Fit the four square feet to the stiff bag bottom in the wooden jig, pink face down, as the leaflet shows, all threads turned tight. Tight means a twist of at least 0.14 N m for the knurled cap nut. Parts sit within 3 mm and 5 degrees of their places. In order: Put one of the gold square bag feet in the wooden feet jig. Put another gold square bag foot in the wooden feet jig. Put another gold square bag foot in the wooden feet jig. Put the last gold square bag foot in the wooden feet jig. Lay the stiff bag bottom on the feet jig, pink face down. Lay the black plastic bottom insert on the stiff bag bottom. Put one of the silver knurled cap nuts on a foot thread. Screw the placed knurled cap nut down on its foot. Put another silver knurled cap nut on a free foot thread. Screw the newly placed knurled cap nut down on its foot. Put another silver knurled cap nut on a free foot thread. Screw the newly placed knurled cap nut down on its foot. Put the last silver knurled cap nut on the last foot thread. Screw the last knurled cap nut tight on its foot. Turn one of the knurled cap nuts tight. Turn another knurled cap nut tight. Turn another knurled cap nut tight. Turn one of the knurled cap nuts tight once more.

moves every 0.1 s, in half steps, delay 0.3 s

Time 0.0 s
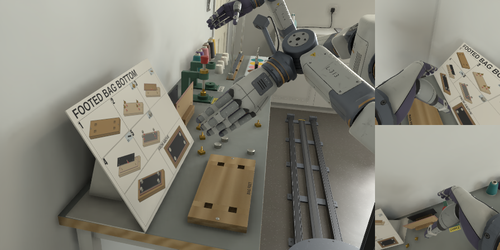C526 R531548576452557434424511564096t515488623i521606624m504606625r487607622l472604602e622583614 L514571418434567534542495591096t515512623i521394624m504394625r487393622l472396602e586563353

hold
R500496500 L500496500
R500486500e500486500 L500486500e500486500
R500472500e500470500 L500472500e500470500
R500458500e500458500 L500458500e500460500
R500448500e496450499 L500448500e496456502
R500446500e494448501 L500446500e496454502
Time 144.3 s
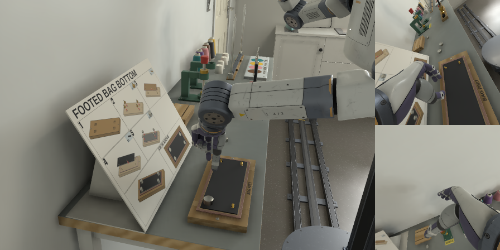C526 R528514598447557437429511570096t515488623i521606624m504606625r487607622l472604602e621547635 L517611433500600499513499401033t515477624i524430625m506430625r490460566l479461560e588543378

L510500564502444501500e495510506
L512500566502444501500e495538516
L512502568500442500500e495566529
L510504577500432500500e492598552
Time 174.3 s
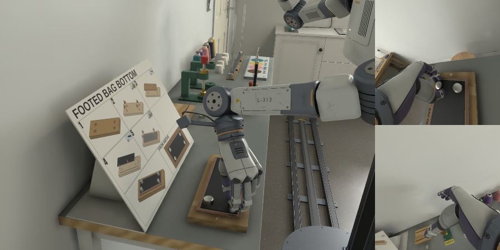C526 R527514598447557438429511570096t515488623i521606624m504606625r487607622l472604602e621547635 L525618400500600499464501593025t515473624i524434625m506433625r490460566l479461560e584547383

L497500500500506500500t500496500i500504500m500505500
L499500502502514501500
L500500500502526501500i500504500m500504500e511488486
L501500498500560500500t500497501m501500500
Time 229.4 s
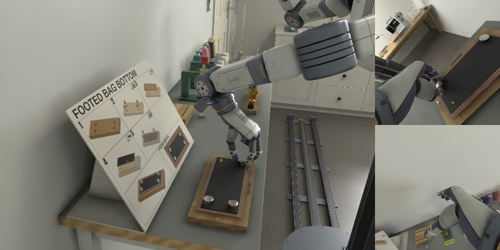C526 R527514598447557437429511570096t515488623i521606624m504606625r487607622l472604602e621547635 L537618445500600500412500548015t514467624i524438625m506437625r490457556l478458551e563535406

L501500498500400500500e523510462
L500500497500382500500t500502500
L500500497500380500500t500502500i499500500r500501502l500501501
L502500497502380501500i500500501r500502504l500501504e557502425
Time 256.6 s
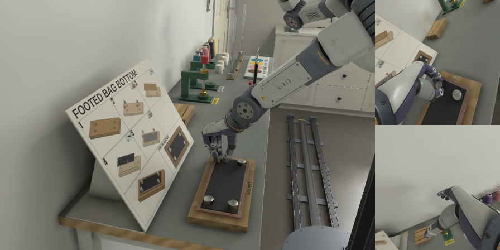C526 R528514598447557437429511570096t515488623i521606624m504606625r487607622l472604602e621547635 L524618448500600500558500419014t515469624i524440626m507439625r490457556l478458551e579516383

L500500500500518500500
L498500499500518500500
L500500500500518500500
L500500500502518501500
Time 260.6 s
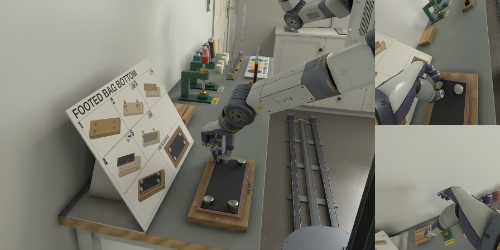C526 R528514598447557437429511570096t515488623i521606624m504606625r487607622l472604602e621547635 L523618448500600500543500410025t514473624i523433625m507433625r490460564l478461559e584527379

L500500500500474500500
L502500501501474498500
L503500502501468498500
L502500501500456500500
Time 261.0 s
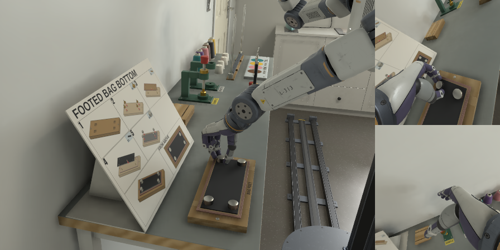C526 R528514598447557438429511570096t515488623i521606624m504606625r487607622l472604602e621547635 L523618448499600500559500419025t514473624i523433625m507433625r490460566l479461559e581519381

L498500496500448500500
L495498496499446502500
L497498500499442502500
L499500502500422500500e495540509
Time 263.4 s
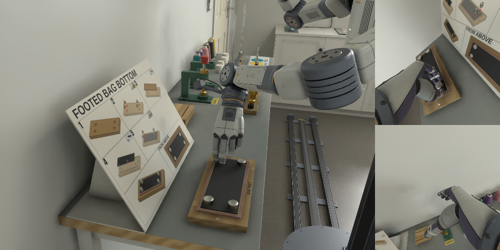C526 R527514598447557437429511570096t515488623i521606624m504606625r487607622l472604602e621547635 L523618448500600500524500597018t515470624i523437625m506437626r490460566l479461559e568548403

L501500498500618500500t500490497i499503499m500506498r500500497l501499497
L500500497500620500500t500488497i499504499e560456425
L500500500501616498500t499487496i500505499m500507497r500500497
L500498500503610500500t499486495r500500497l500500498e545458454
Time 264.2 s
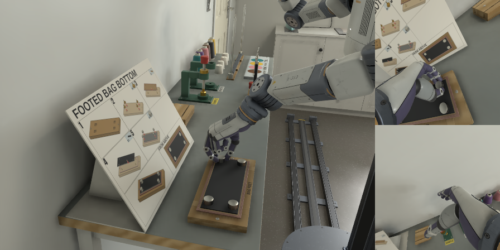C526 R528514598447557437429511570096t515488623i521606624m504606625r487607622l472604602e621547635 L524618448501600499598499482014t516467624i524439625m506438625r490460559l479460554e585532379

L498498499502524501500t497494498i500502499m500505498r499499499
L498498499500524500500t498493498l500499499
L500500500501524498500t498492498r499499499
L499500502501524498500t498491498r500498499
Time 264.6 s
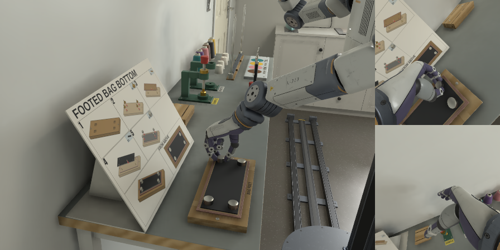C526 R527514598447557437429511570096t515488623i521606624m504606625r487607622l472604602e621547635 L524618448500600500584500446014t516467624i524439624m506438625r491459557l479459552e585526377

L502500501500526500500i499503500
L500500500500526500500t499490497e464440538
L497500498497522500500t499491497
L496498499497520500500e496494505
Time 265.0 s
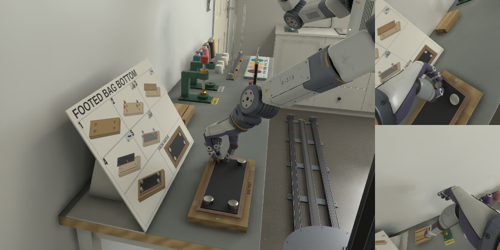C526 R528514598447557437429511570096t515488623i521606624m504606625r487607622l472604602e621547635 L524618448500600500575500434015t515468624i524439624m506438625r490458556l478459551e582520380

L499500502500520500500e515528481
L500500500503520500500
L501500498501520498500t498492498i500502499
L501500498500520500500
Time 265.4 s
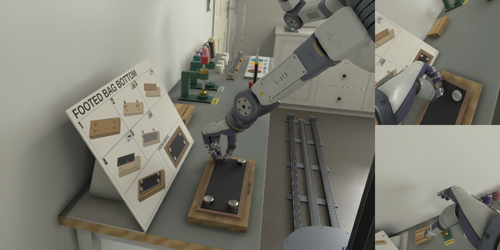C526 R528514599447557437429511570096t515488623i521606624m504606625r487607622l472604602e621547635 L523618448500600499562499421015t515468624i524438625m506438625r490457556l478458551e577513385

L500500500500520500500t498493498
L500500500500518500500m500505498
L500498500500518500500
L500498500500518500500
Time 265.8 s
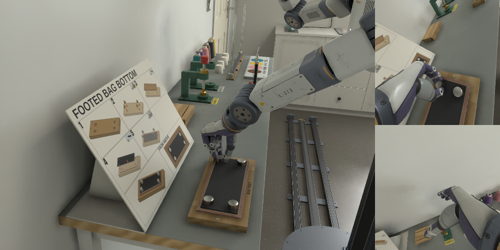C526 R528514598447557438429511570096t515488623i521606624m504606625r487607622l472604602e621547635 L523618447500600500550500413015t515468624i524438625m506438625r490457556l478458551e581521381

L500498500500520500500
L500500500500520500500
L500500500500532500500
L498500499500564500500
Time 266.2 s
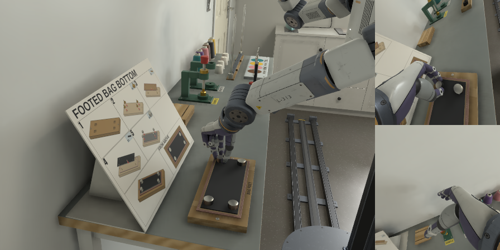C526 R528514598447557437429511570096t515488623i521606624m504606625r487607622l472604602e621547635 L523618447500600500538500407015t515468624i524438625m506438625r490457556l478458551e582526380

L498500499500594500500
L497500500500610500500t498492498i499503499e439528567
L497500500500616500500t499491498i499504499m500506498
L497498500500618500500t499489497e433512590
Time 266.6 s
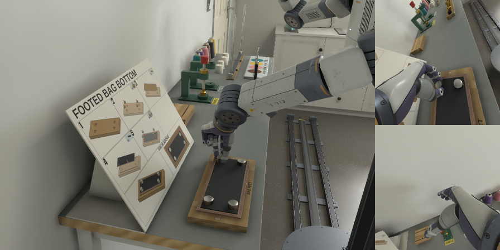C526 R528514598447557437429511570096t515488623i521606624m504606625r487607622l472604602e621547635 L524618447500600500519500402015t515468624i524438625m506438625r490457556l478458551e581531382

L499500502498620499500i499505499m500507498
L499498502497620500500i499504499e445498594
L499498502497620500500t499491497m500506497
L497498500497620500500t499492498i499503499m500505498e463490575
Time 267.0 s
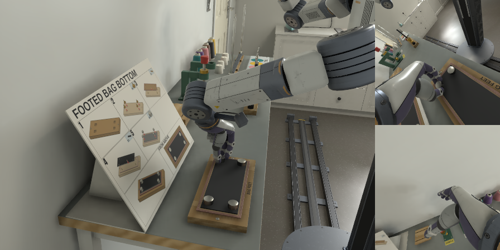C526 R527514598447557438429511570096t515488623i521606624m504606625r487607622l472604602e621547635 L523618447499600501444501417015t515468624i524438625m506438625r490457556l478458551e569536396

L499498502497608500500t498493498
L497498500497568500500i500502499
hold
Lt499495498m500504498
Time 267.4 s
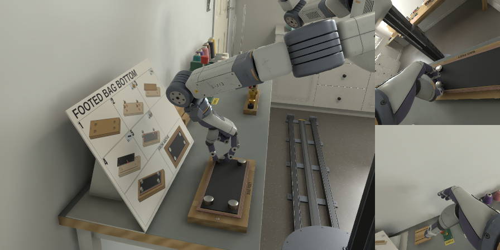C526 R527514598447557438429511570096t515488623i521606624m504606625r487607622l472604602e621547635 L523618448500600501400500499015t515468624i523438625m506438625r490457556l478458551e559535413

Lr500500501
Lt499494498
Lt500492498i499503499m500506498
Lt500493498m500505498
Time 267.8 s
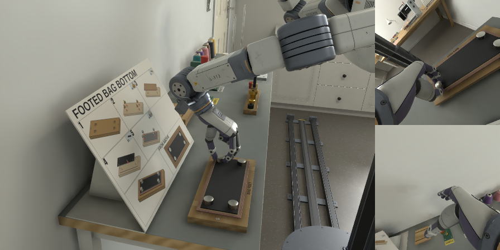C526 R528514598447557437429511570096t515488623i521606624m504606625r487607622l472604602e621547635 L523618448501600500404501528015t514468624i524438625m506438626r490457556l478458551e558534417

L500498500500496500500t500498500i500501500m500501500
L500500500500482500500t500502500i500499500m500499500
L500500500500442500500t500504500i500497500m500497500e508504481
L500500500500404500500i500497500
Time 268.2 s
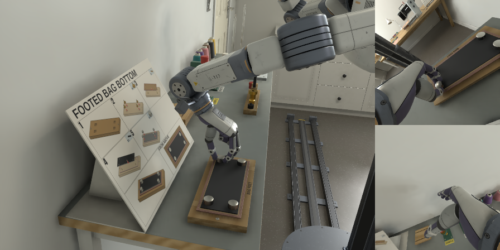C526 R528514598447557437429511570096t515488623i521606624m504606625r487607622l472604602e621547635 L523618448501600500404501528015t515468624i524438625m507437625r490457557l478458551e558534417

L501500498500384500500t500502500e530508434
L502502497500382500500
L502500497502380501500m500498500r500501502l500501501e552496406
L503500500502380501500t500501500m500499500r500502505l500501503
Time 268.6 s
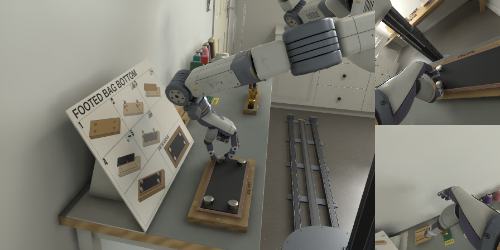C526 R527514599447557437429511570096t515488623i521606624m504606625r487607622l472604602e621547635 L523618448500600500401500490021t515471624i524435625m507435626r490457557l478458551e559535413

L503498500502380501500i500499500r500501504l501503504e568486406
L503500500500382500500l501501506
L503500500502390501500r500502504l500500504e560472431
L502500501502400501500l500500503
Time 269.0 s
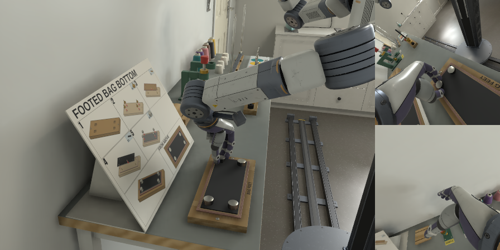C526 R527514598447557437429511570096t515488623i521606624m504606625r487607622l472604602e621547635 L523618447500600500452500412023t515472624i524435625m507433626r490458560l478460553e569535395

L502498501502420501500r500502503l500500502
L502498504502450501500r500500502
L500500503502470501500l500500502
L500502500500476500500e492472504
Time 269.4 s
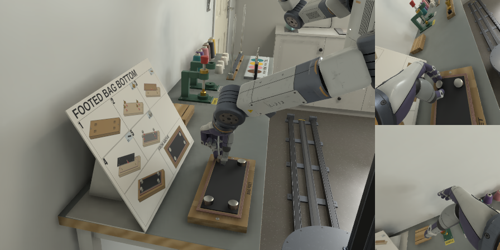C526 R528514598447557437429511570096t515488623i521606624m504606625r487607622l472604602e621547635 L523618447501600500526500403024t515473624i524434625m507433626r490460564l478461558e581530381

L500500500500476500500r500500501
L500500500499476502500
L502500501499476502500
L500500500498476499500e478460521
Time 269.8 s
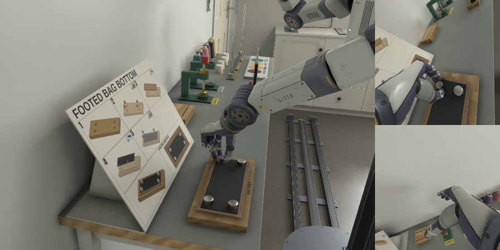C526 R528514598447557437429511570096t515488623i521606624m504606625r487607622l472604602e621547635 L523618447500600500548500412024t515473624i524434625m507433626r490460566l478461560e583525379

Re501500498 L502500501501476498500
L503502500501476498500
Re496504499 L503502502501470498500e526540474
L497498500500458500500
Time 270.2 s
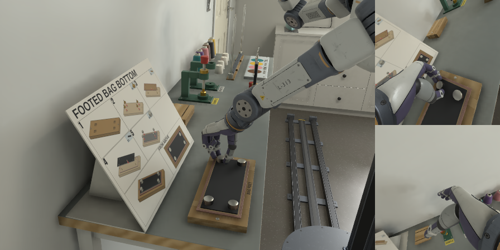C526 R528514599447557438429511570096t515488623i521606624m504606625r487607622l472604602e621547635 L523618448500600500563500422024t515473624i524434625m507433626r490460566l478461560e579516383

L498500496499450502500
L498498496499448502500
L497498500499444502500
L499500502500424500500e493540512
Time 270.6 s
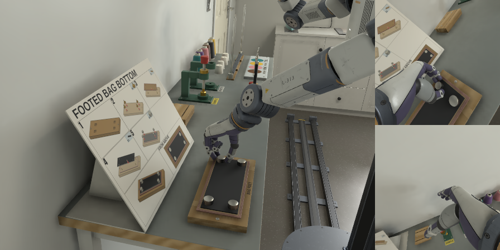C526 R527514598447557437429511570096t515488623i521606624m504606625r487607622l472604602e621547635 L524618448501600500580500440024t515473624i524434625m507433626r490460566l478461560e583522379

L498500503500400500500
L498500503500384500500e452542551
L499500502500382500500
L499500502499380502500e440542575
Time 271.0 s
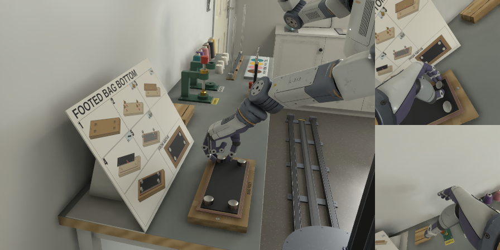C526 R528514598447557437429511570096t515488623i521606624m504606625r487607622l472604602e621547635 L524618448500600500597500475024t515473624i524434625m507433626r490460566l478461560e586532378

L500502503498380499500e438532584
L500502503498380499500
L499500502498384499500e458532579
L502502501498424496500
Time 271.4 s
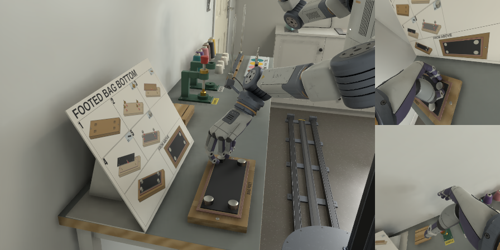C526 R528514598447557438429511570096t515488623i521606624m504606625r487607622l472604602e621547635 L523618448499600501577500564024t514473624i524434625m507433626r490460566l478461560e576541389

L502500501500468497500
hold
hold
hold
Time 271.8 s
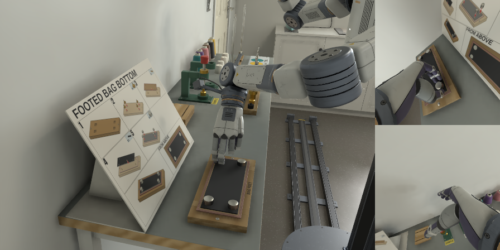C526 R527514599447557438429511570096t515488623i521606624m504606625r487607622l472604602e621547635 L523618448499600500523500597024t514473624i524434625m507433626r490460566l478461560e567547403

L499500502500504500500t501496501i500503501m500506500
L499500502500506500500
L500500500500512500500t500496500i500504500
L501500498500526500500t500498499i499501499m500501499l501500499
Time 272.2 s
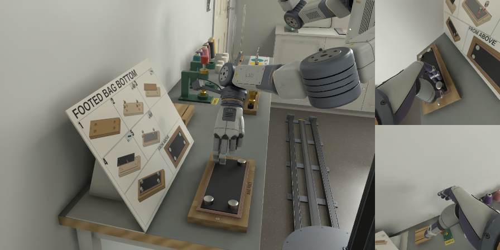C526 R528514598447557438429511570096t515488623i521606624m504606625r487607622l472604602e621547635 L523618448500600500520500598024t514473624i524434625m507433626r490460566l478461560e567548404

L500500500500562500500t500494498i499502499m500503498r500499498l501500498
L500500500500596500500t500497499i500499500m500501499r500500497l501500497e526464442
L501500498500614500500t500495499i500501500m500503499
L501500498500616500500t500492497i500502499m499504498r500500497l500500497e549454422
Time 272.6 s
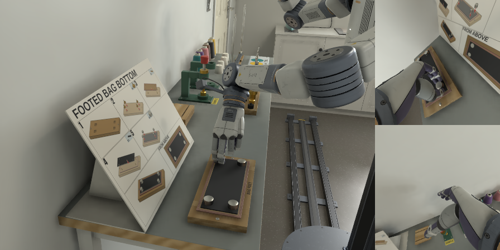C526 R528514598447557437429511570096t515488623i521606624m504606625r487607622l472604602e621547635 L523618448500600500535500594018t515470624i523437625m507437626r490460566l479461560e568547402

L501500498500618500500t499490497i499503499m499505498r500500497
L501500498502618501500t499489497i499503499l500500498
L500498497502614501500t498488496i499504499m500507497r500500497l501499498e553458443
L500498497502608501500t498486496i500505499m500508497l501499498
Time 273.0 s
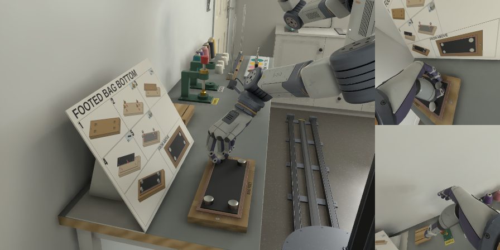C526 R528514598447557437429511570096t515488623i521606624m504606625r487607622l472604602e621547635 L523618448500600499592500540015t517468624i523439624m506438625r490460562l479461556e575539389

L497498498502580501500t498486495i500505498r500500497l500499498
L497498498502548501500t498485495i500506498m500509496r500499498l500500498e501468496
L497498498501528498500l500499498
L498498499501522498500i499505499r499499499
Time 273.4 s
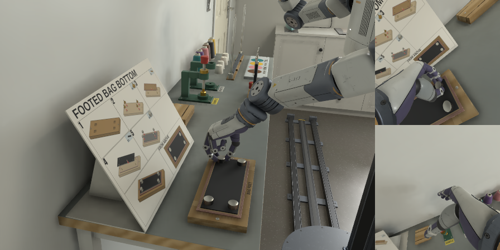C526 R528514598447557437429511570096t515488623i521606624m504606625r487607622l472604602e621547635 L524618448500600499595500470014t517467624i523439624m506438625r491460560l479460554e585531378

L497498500500520500500t497489497i499503500m500507498r499499499l500499499
L497498500500520500500t496490497r499499499
L498500499500522500500t497489497i499504499r500499499
L498500499500522500500m500508497r500499499
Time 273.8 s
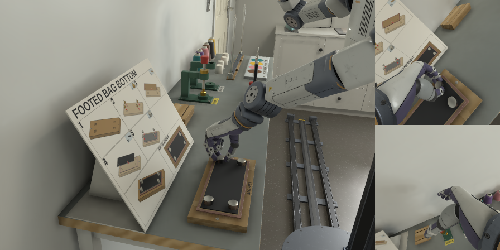C526 R527514598447557437429511570096t515488623i521606624m504606625r487607622l472604602e621547635 L524618448500600500583500444013t517467624i524440624m506438625r490459557l479459552e585525378

L498500499500522500500t497490497i500503499m500507497r500499499
L500500500501522498500t497491497i500502499m500505498r500499499e469448532
L498500499500522500500t497492498i500501500e471456533
L495500496499520502500t497495498i500500499m500504498
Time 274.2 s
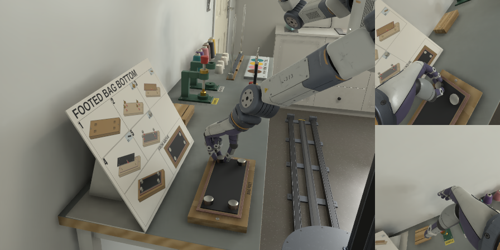C526 R528514598447557438429511570096t515488623i521606624m504606625r487607622l472604602e621547635 L524618448500600500573500431014t516468624i523440625m506438626r490458556l478459551e582520380

L496500499499520502500t498496499i500499500e509522489
L498500499500522500500t497495498i500500499r500500501
L498500499501522498500t498491498i499502500m500505498
L498500499501522498500t498487496i499504499m500506497
